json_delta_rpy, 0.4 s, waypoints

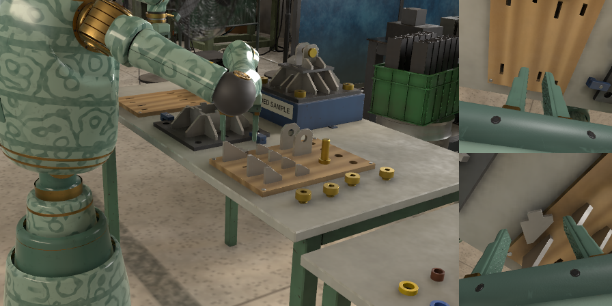R 422 -240 880, 0 0 -100, 84 -55 1, 72. L 456 327 985, 0 0 -100, 0 -100 0, 20. Base. Camera -385 -1453 1376, 51 79 -35, 85 -53 2

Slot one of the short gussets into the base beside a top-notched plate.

{"right": {"position": {"x": 1.3, "y": 0.2, "z": -34.3}, "grip": 0.55}, "left": {"position": {"x": -0.1, "y": -0.1, "z": 0.1}}, "base": {"forward": 0.0, "left": 0.1, "turn_left": 0.0}}
